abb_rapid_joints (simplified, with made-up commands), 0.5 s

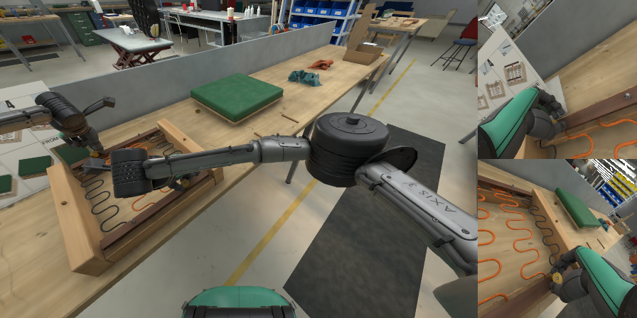R joints 91 -6 -94 95 45 -101 107, 417 161 81, 4 -1 -100, 99 -15 4, 15, tips 13 32 124, 24 59 125, 6 65 126, -10 43 56, -22 42 51. L joints 110 71 -113 92 54 -71 85, 561 491 82, 1 3 -100, -58 -81 -3, 10, tips 16 -34 125, 24 -59 125, 6 -59 125, -10 -40 66, -21 -39 60. Torso joints 216. Base. Head 0 38. Camera 154 0 465, 68 0 -73, 0 -100 0
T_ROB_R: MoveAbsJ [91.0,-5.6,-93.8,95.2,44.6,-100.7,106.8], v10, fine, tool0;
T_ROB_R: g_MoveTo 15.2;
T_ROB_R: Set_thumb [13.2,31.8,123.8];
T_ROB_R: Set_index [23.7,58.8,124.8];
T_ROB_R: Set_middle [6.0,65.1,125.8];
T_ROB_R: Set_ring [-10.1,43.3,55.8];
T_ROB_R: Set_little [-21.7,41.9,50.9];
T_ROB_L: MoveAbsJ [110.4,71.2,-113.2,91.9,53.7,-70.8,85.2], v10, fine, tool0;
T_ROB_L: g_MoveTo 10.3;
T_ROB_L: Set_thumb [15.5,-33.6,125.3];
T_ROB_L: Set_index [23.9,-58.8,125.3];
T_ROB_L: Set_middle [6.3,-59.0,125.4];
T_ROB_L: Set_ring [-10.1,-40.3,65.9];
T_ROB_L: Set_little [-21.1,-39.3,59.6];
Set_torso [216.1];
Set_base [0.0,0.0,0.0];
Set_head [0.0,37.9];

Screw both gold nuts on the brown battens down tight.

T_ROB_R: MoveAbsJ [89.6,-8.0,-92.9,92.0,45.0,-106.4,112.9], v30, fine, tool0;
T_ROB_R: g_MoveTo 0.2;
T_ROB_R: Set_thumb [20.5,54.6,115.0];
T_ROB_R: Set_index [21.7,51.6,121.8];
T_ROB_R: Set_middle [5.2,49.8,119.5];
T_ROB_R: Set_ring [-10.3,43.6,55.5];
T_ROB_R: Set_little [-21.3,41.9,50.9];
T_ROB_L: MoveAbsJ [110.2,71.1,-113.4,91.8,53.5,-70.8,85.4], v10, fine, tool0;
T_ROB_L: g_MoveTo 7.3;
T_ROB_L: Set_thumb [14.4,-36.2,124.2];
T_ROB_L: Set_index [24.1,-58.5,125.6];
T_ROB_L: Set_middle [6.3,-58.5,125.3];
T_ROB_L: Set_ring [-10.2,-40.3,65.7];
T_ROB_L: Set_little [-20.7,-39.4,59.7];
Set_base [0.0,0.2,0.0];
